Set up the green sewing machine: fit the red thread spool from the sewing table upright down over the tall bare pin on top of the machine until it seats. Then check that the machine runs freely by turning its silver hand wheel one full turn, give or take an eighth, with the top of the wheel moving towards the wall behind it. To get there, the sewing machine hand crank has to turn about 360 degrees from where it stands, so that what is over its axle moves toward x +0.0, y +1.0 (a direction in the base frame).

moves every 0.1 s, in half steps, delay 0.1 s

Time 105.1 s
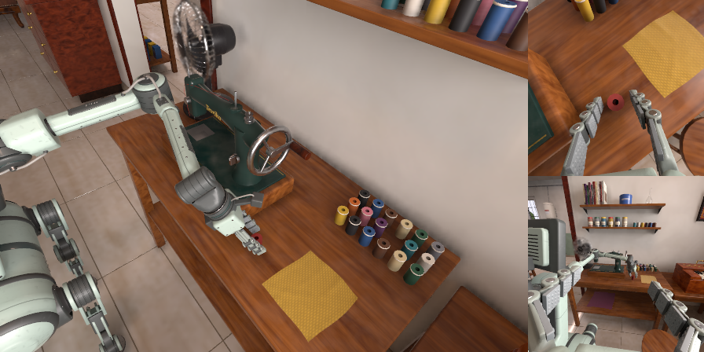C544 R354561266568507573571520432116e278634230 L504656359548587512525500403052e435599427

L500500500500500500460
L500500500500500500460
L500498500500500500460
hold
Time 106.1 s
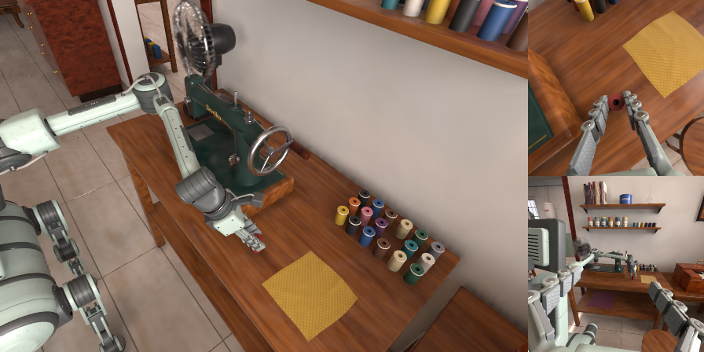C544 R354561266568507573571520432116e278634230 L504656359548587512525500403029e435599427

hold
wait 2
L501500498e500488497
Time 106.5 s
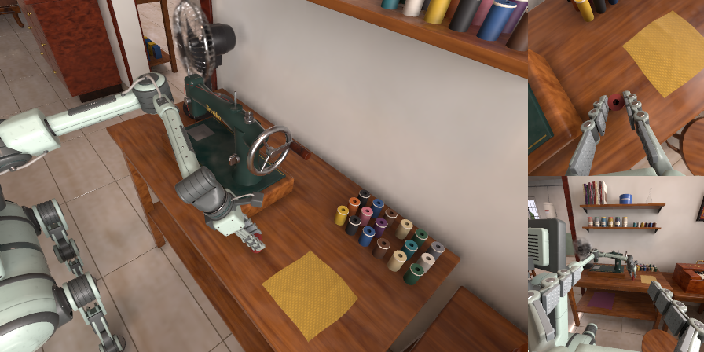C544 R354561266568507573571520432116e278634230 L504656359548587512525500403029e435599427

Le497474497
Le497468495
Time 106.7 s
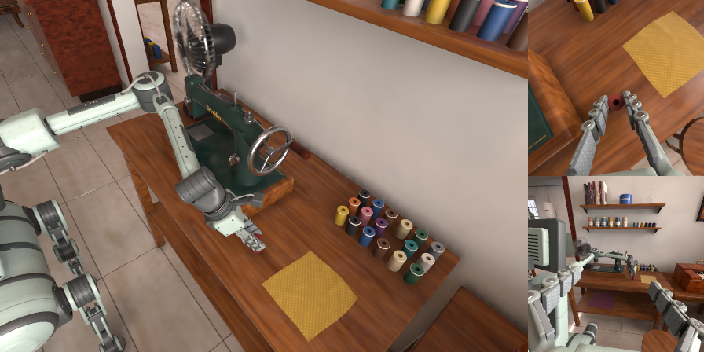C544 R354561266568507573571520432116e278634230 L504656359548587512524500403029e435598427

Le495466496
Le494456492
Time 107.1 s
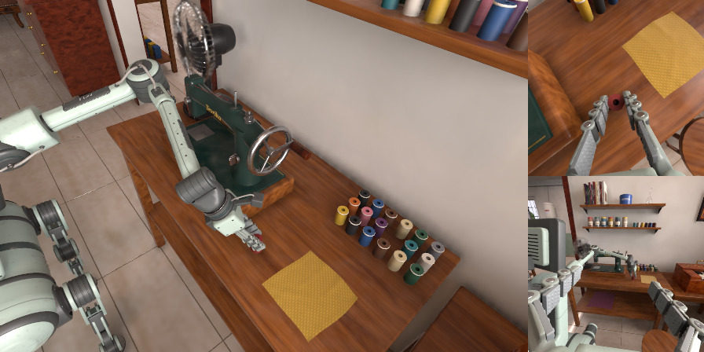C544 R354561266568507573571520432116e278634230 L504656359548587512524500403029e434590425

Le490444481
Le488442477
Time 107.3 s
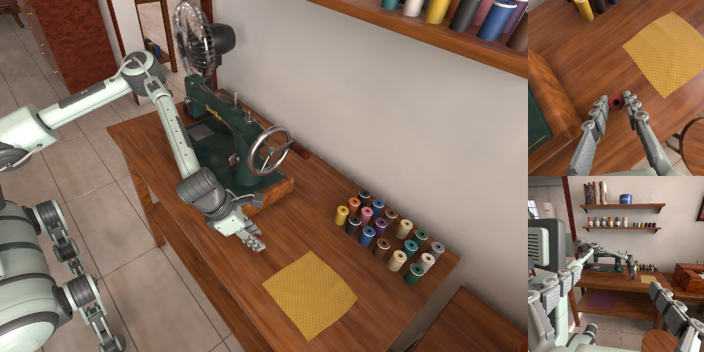C544 R354561266568507573571520432116e278634230 L504656359548587512525500403029e433584424

L496486502e486458488
L490468505e486478507
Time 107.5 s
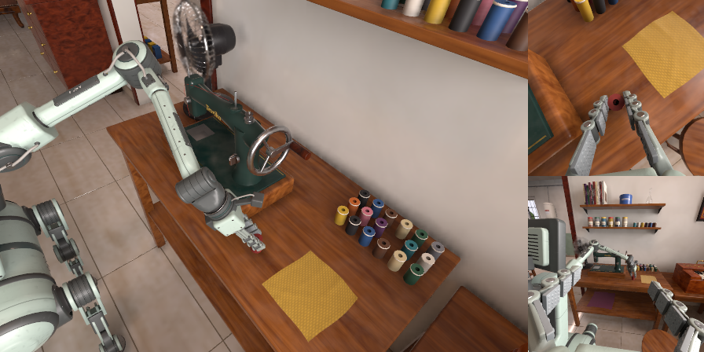C544 R354561266568507573571520432116e278634230 L504656359548587512525500403029e432578421

L479448516e478488529
L469434527
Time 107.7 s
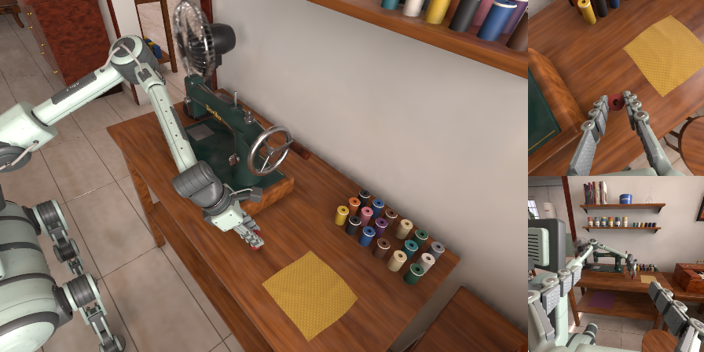C544 R354561266568507573571520432116e278634230 L502651360548587512524500403029e431575422

L461426540
L457422547
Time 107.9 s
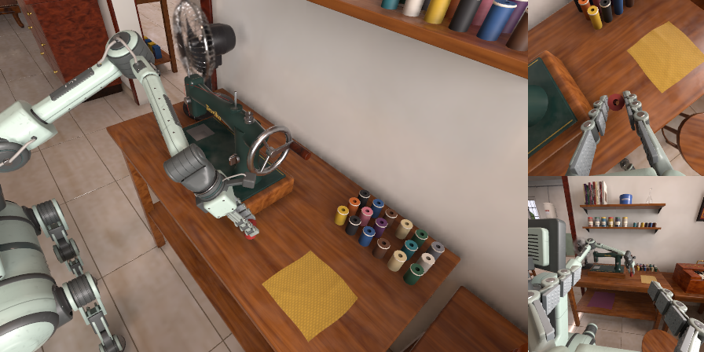C544 R354561266568507573571520432116e278634230 L499644363549587511524499403029e427574427

L453422552
L453424555e441472544
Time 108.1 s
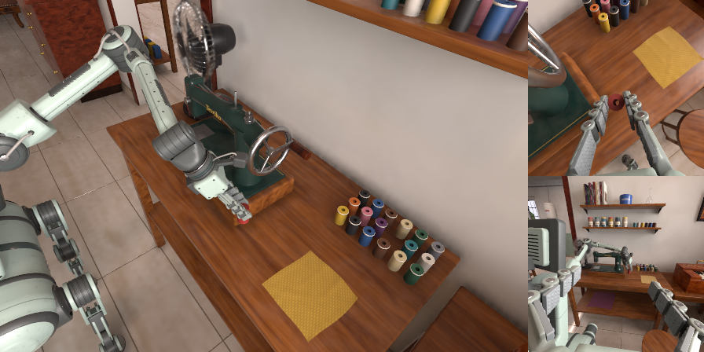C544 R354561266568507573571520432116e278634230 L494635369549587511524499403029e422574434

L456424557
L458424559502496501500
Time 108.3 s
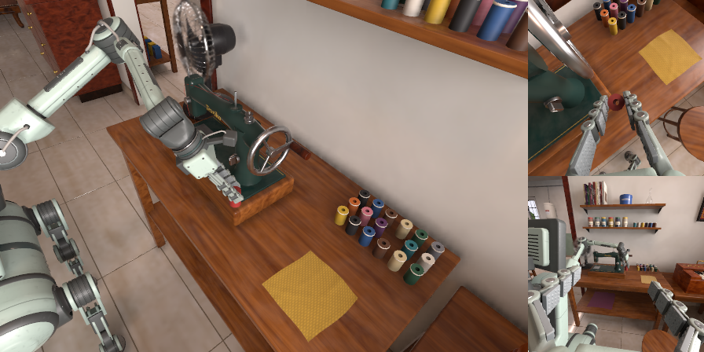C544 R354561266568507573571520432116e278634230 L489627375549587511524499403029e416571439

L458424559
L461422558
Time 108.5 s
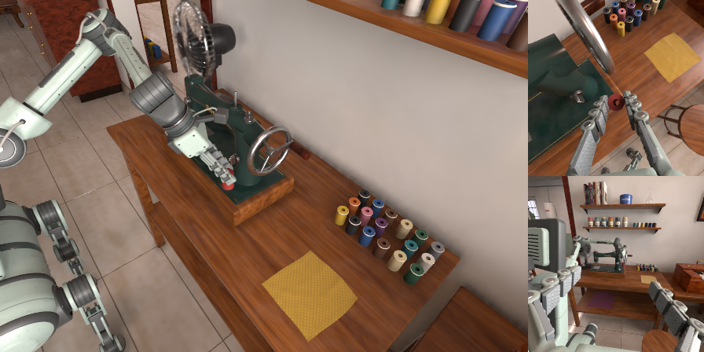C544 R354561266568507573571520432116e278634230 L484618381549587512525499403029e408569444

L463422558502498501500
L467422561
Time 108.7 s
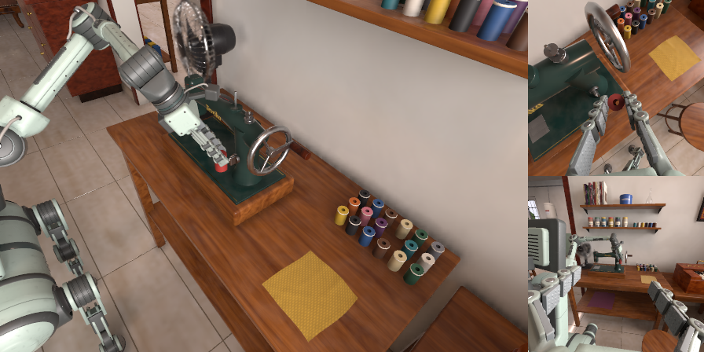C544 R354561266568507573571520432116e278634230 L480610388549587512526499403029e401567448

L471420562503498500500
L474418562
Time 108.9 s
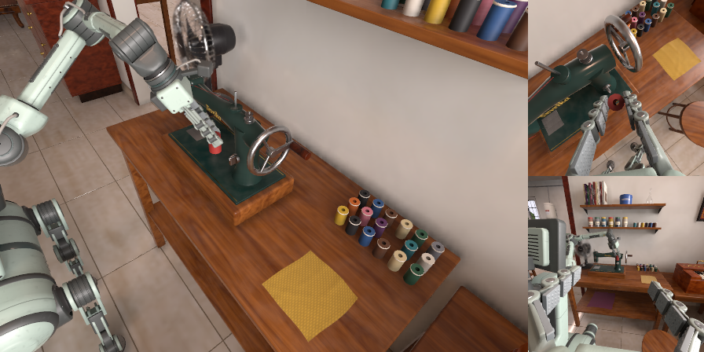C544 R354561266568507573571520432116e278634230 L476601394548587512526499403029e395566451

L479416561502498501500
L484416562
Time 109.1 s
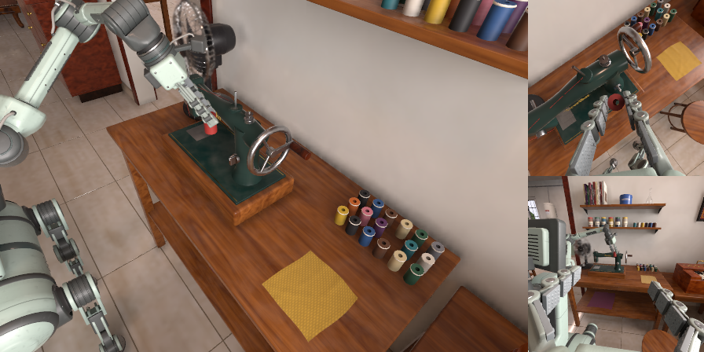C544 R354561266568507573571520432116e278634230 L474592401548587513527499404029e389565452

L495424559
L507434553
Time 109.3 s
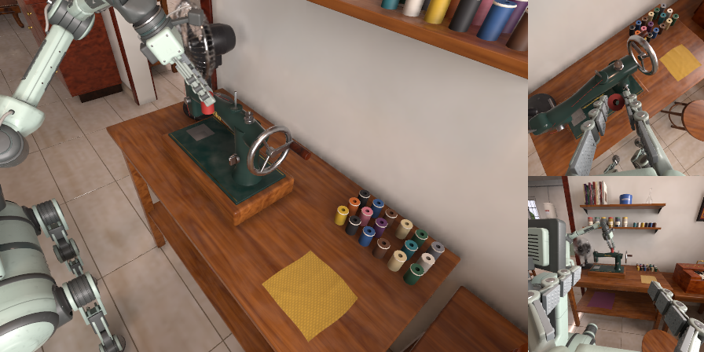C544 R354561266568507573571520432116e278634230 L472583408548587513527499404029e386564453

L519456540
L525476524501498498500
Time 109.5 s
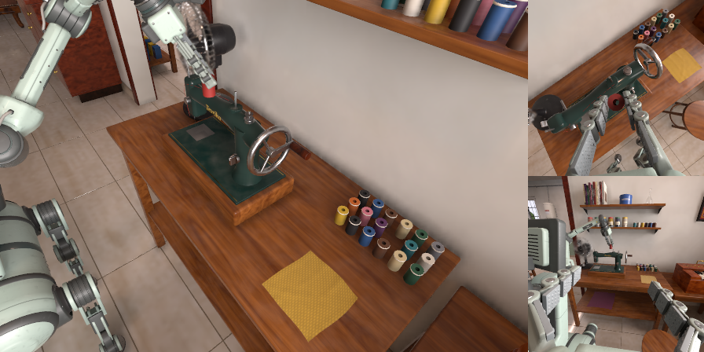C544 R354561266568507573571520432116e278634230 L474576414548587513527499404029e385562453

L518492510
L506498502
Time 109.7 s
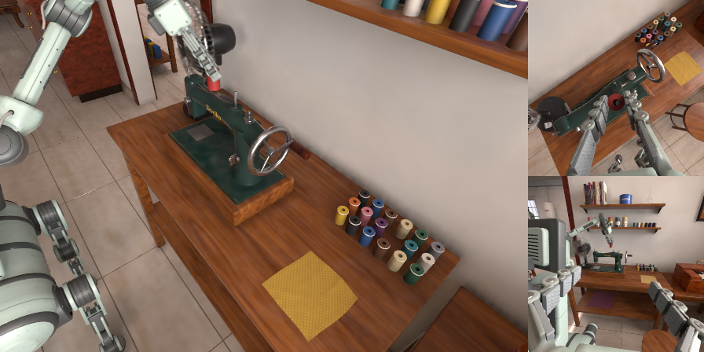C544 R354561266568507573571520432116e278634230 L476575416548587513528500404029e386561452

hold
hold
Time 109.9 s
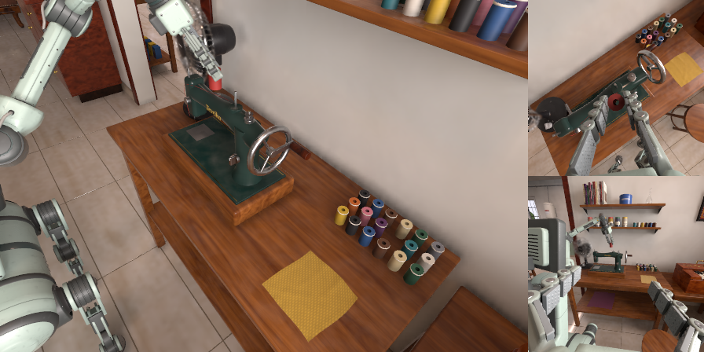C544 R354561266568507573571520432116e278634230 L476575416548587514528500404029e386561451

L500500500
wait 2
L515500505
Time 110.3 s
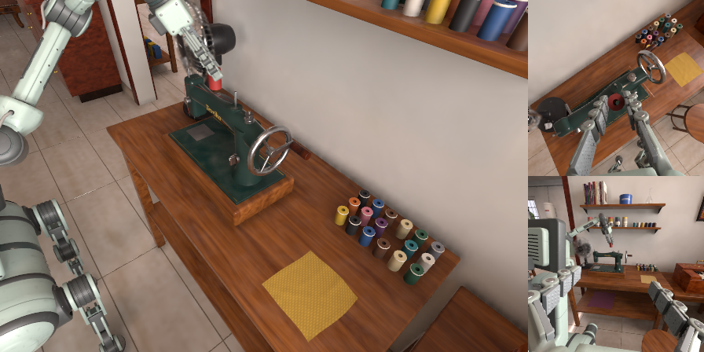C544 R354561266568507573571520432116e278634230 L476575416548587514528500404029e386561451

L532502509
L546504513
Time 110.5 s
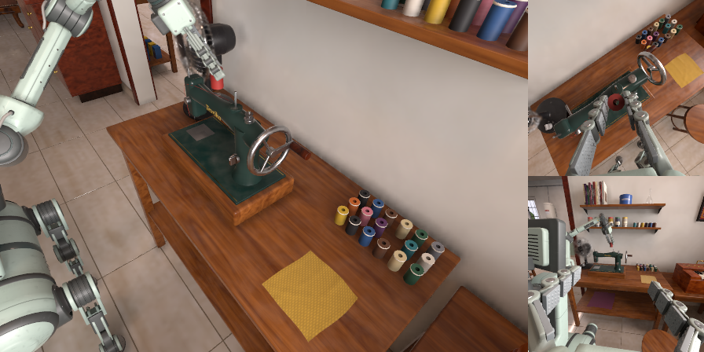C544 R354561266568507573571520432116e278634230 L478575416548587514528500404029e386561451

L551506514
L536512510
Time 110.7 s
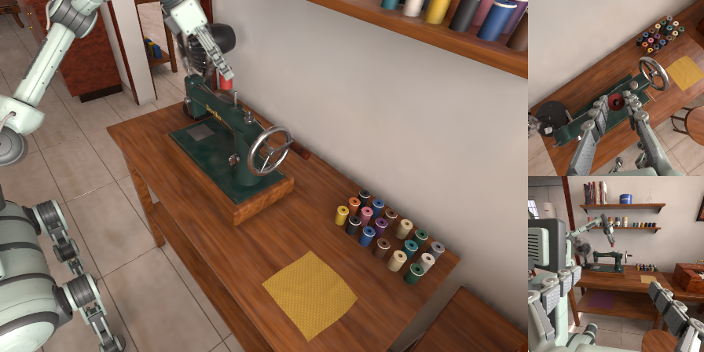C544 R354561266568507573571520432116e278634230 L484575418548587513528500404029e389561450

L519518506
L506512502
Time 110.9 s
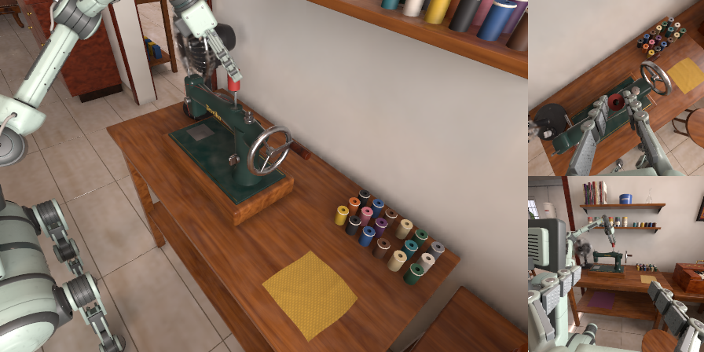C544 R354561266568507573571520432116e278634230 L487577419548587514528500404029e392561449

hold
hold
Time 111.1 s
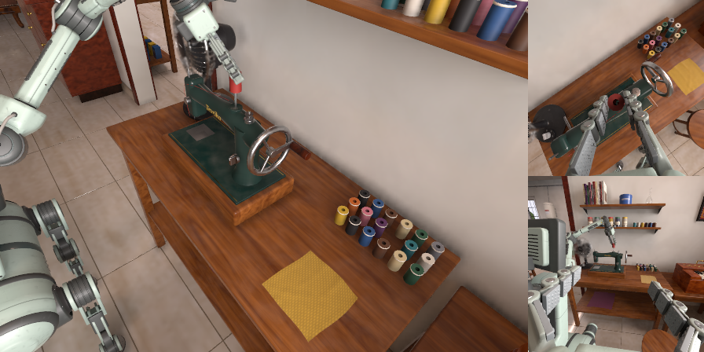C544 R354561266568507573571520432116e278634230 L488578419548587514528500404029e392562449

L500500500
L500504500
L500510500
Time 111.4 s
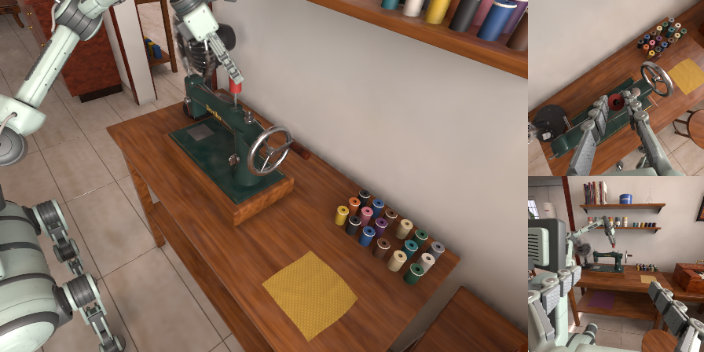C544 R354561266568507573571520432116e278634230 L488578419548587514528500404029e392562449

L500512500
L500510500
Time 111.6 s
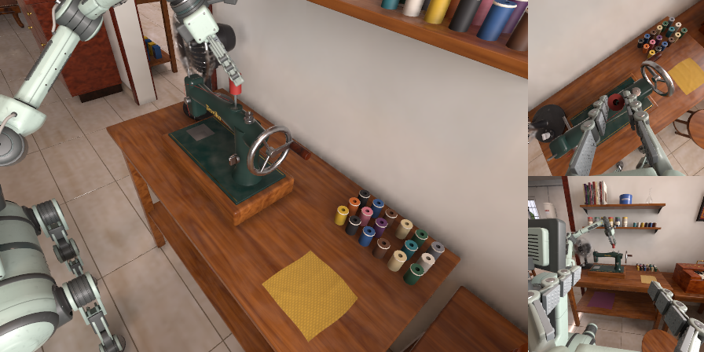C544 R354561266568507573571520432116e278634230 L488579419548587514528500404029e392563450

L500510500
L500510500
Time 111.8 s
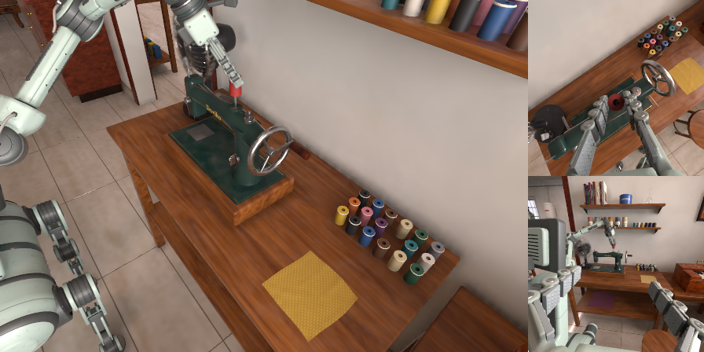C544 R354561266568507573571520432116e278634230 L488580419548587514528500404029e392563450

L500510500
L500510500
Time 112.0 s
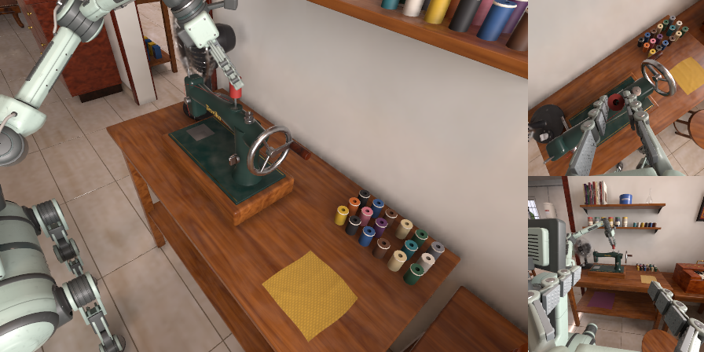C544 R354561266568507573571520432116e278634230 L488582419548587514528500404029e392564451

L500510500
L500510500
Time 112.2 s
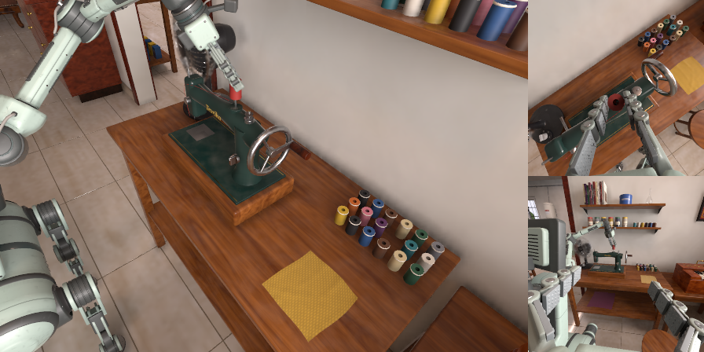C544 R354561266568507573571520432116e278634230 L488583419548587514528500404029e392564451

L500512500
L500512500
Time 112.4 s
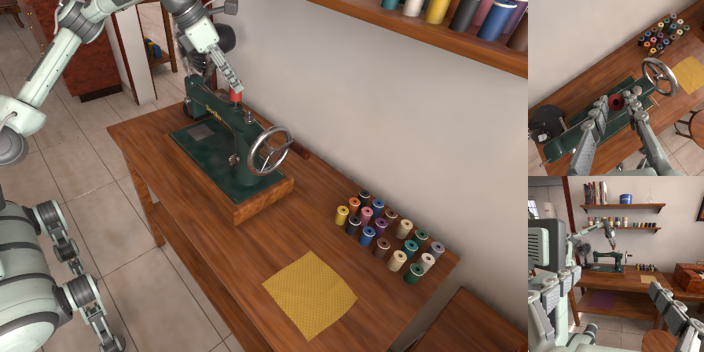C544 R354561266568507573571520432116e278634230 L488584419548587514528500404029e392565451

L500510500
L500510500
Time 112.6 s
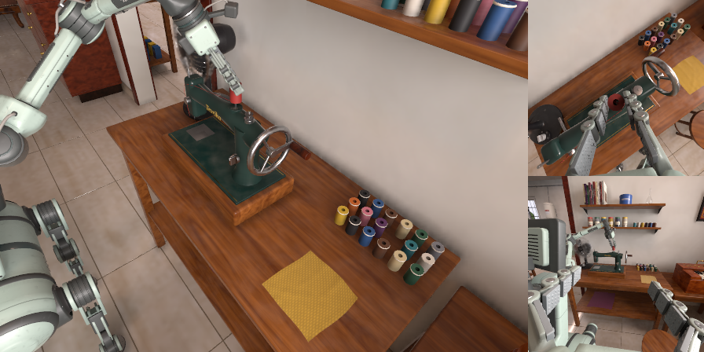C544 R354561266568507573571520432116e278634230 L488585419548587514528500404029e392565452

L500510500
L500510500
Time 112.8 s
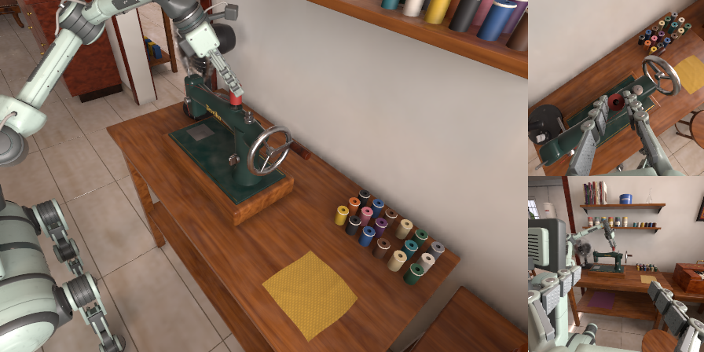C544 R354561266568507573571520432116e278634230 L488586419548587514528500404029e392566452

L500510500
L500512500
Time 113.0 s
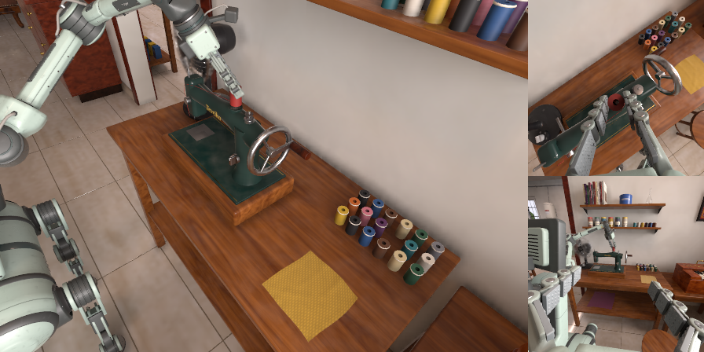C544 R354561266568507573571520432116e278634230 L488587419548587514528500404029e392566452

L500512500
L498510499
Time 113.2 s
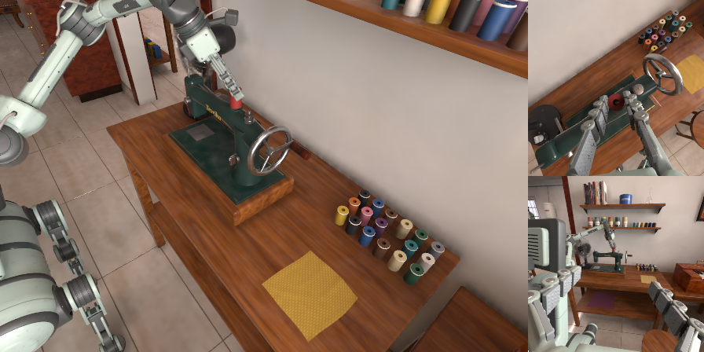C544 R354561266568507573571520432116e278634230 L488589419548587514528500404029e391567453

L500510500
L500512500
